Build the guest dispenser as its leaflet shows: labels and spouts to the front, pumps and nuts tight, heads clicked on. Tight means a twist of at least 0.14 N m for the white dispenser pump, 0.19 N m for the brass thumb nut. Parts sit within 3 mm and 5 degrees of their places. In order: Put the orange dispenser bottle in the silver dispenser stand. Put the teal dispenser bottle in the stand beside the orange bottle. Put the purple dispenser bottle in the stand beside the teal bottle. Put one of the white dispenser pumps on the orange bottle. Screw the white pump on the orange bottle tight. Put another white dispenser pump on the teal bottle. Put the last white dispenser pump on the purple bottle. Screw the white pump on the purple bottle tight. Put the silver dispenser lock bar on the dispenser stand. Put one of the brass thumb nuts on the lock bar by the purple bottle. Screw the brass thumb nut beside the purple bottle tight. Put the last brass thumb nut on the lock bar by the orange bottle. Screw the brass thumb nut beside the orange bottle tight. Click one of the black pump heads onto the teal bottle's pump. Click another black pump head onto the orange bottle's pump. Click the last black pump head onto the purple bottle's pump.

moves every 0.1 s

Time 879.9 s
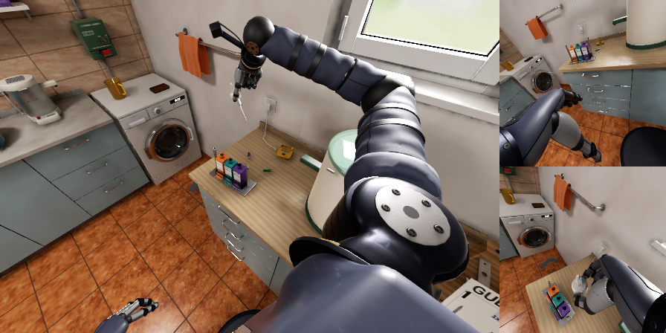C547 R488574405466594498514508599016t514526624i515568625m506545562r490543556l478542551e573548350 L434654257533594507493510401096t515512623i521394624m504394625r487393622l472396602e458626166 E456547

R479549512503509511500
R477554513505509512500
R477555514505509512500
R477556514505509511500e483517506
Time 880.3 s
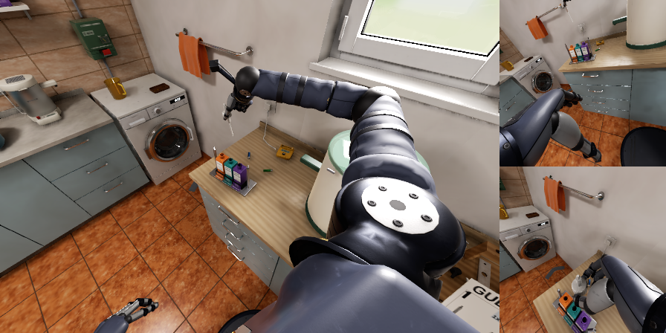C547 R478596411451587508526506596016t514526624i515568625m506545562r490543556l478542551e570555351 L434654257533594507493510401096t515512623i521394624m504394625r487393622l472396602e458626166 E456547

R478554514505509510500
R480547511505508509500t502512497
R484539508504507507500
R489528506503504505500
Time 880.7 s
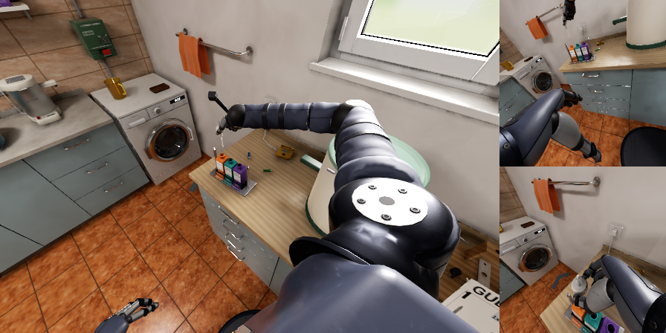C547 R469617416442579520536504593016t515526624i515568625m506545562r490543556l478542551e561564353 L434654257533594507493510401096t515512623i521394624m504394625r487393622l472396602e458626166 E456547

R493519504502502503500
R497510502
hold
hold
